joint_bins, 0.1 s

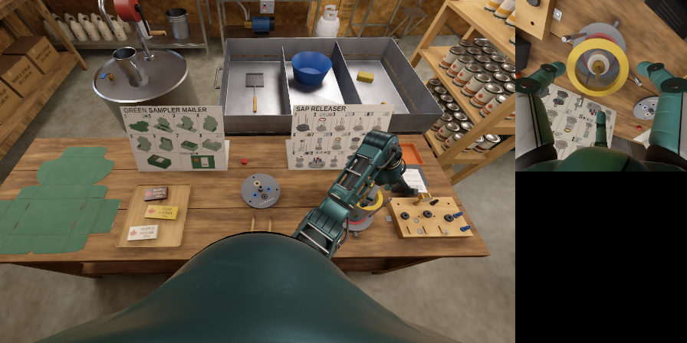R joints 38 35 82 -29 -89 -138, 456 -367 216, 0 -1 -100, -5 100 -1, 117, tips 0 -67 153, 58 34 153, -58 34 152. Torso joints 779. Base. Head 1 57. Camera 99 1 860, 54 1 -84, 3 -100 0

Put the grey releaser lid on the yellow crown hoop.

121 122 140 129 123 125 174 128 129 128 125 126 128 131 126 128 128 128 128 128 128 128
